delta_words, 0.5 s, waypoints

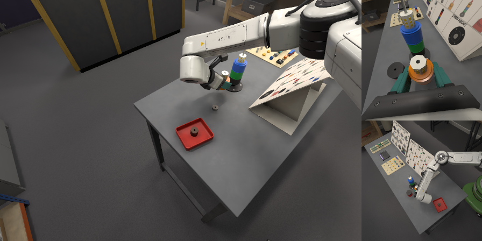R 180 460 541, 65 60 47, 59 0 -81, 55. Base. Head -36 54. Camera 546, 0 81 59, 100 0 0

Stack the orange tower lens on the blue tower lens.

R right 47 up 192 away 43 cw 1 close 7 B500500500 E500500
